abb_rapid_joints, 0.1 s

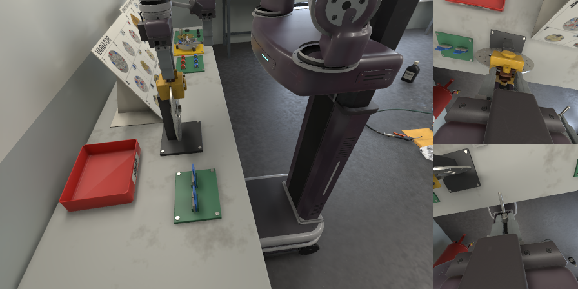R joints -19 14 -6 148 0 24 20, 285 -110 1061, 0 0 -100, -1 -100 0, 12. L joints -20 17 20 105 0 38 19, 401 64 1054, -1 0 -100, -1 -100 0, 40. Torso joints 789. Base. Camera 330 632 1303, -5 -73 -68, -99 11 -4
T_ROB_R: MoveAbsJ [-19.4,13.8,-5.5,147.8,0.2,24.0,20.1], vmax, fine, tool0;
T_ROB_R: g_MoveTo 12.4;
T_ROB_L: MoveAbsJ [-20.0,17.1,19.7,105.2,0.2,38.4,19.5], vmax, fine, tool0;
T_ROB_L: g_MoveTo 40.0;
Set_torso [788.9];
Set_base [0.0,0.0,0.0];

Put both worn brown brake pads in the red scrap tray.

T_ROB_R: g_MoveTo 0.0;
T_ROB_L: MoveAbsJ [-20.0,17.2,19.9,105.2,0.1,37.9,19.5], vmax, fine, tool0;
Set_base [-0.1,0.0,0.0];
